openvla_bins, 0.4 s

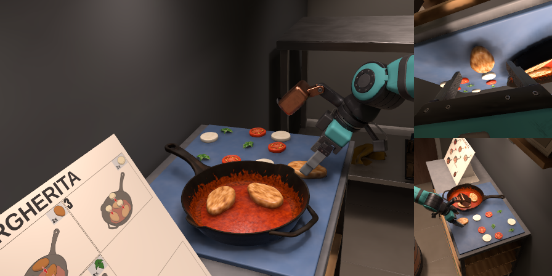R 242 46 910, -44 67 60, -44 43 -79, 97. Camera 518, -8 -89 -44

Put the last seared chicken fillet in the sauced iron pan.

121 143 140 128 128 128 158
